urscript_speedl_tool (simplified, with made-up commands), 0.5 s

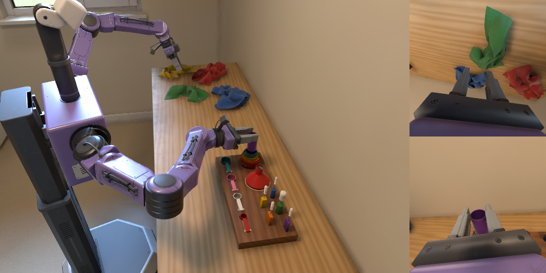R 173 664 873, 94 12 31, 32 0 -95, 35. L -138 665 1455, 40 91 -14, 1 15 99, 37. Base. Camera 844, 0 61 79, 100 0 0

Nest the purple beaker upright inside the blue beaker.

right: speedl(in_tool([-0.046, -0.003, 0.005, 0.00, 0.02, 0.02]), a=5)
right: rq_move(255)
left: speedl(in_tool([0.000, 0.000, 0.000, 0.00, 0.00, 0.00]), a=5)
left: rq_move(154)
set_base([0.000, 0.000, 0.000])
